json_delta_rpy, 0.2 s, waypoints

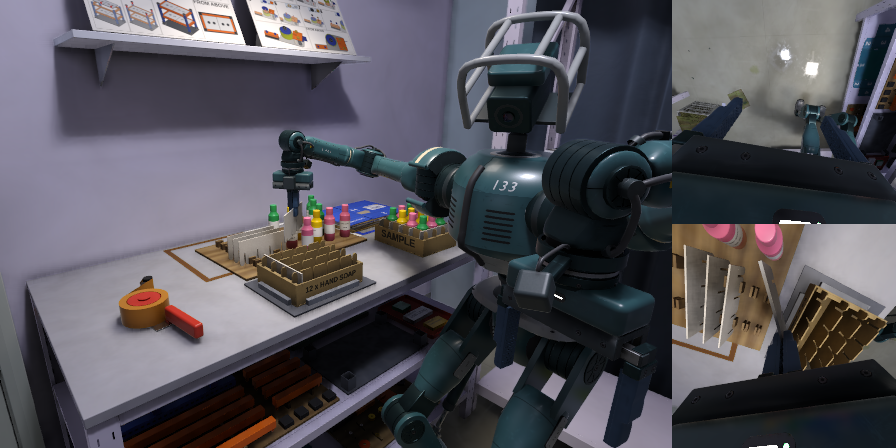R 341 -504 184, 1 0 -100, -78 63 -1, 2. L 426 406 239, 0 0 -100, 0 -100 0, 110. Base. Camera 774 610 512, -44 -85 -29, -89 46 0

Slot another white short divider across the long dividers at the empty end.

{"right": {"position": {"x": -13.8, "y": 17.8, "z": 6.0}, "rotation": {"roll": 0.0, "pitch": 0.0, "yaw": 9.0}, "grip": 0.00}, "left": {"position": {"x": 0.0, "y": 0.1, "z": 0.0}}, "base": {"forward": 0.0, "left": 0.1, "turn_left": 0.0}}
